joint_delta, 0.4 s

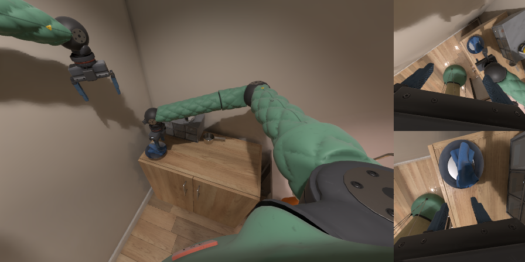R joints 75 35 -97 101 73 -76 22, 744 -87 165, 1 0 -100, 73 -69 1, 50. L joints 131 24 -134 101 -55 63 -126, 779 81 525, 0 0 -100, 0 -100 0, 110. Torso joints 883. Camera 140 -37 843, 63 -31 -71, -44 -90 0

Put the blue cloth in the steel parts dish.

R506522504538504487512500 L499499500498500501499500
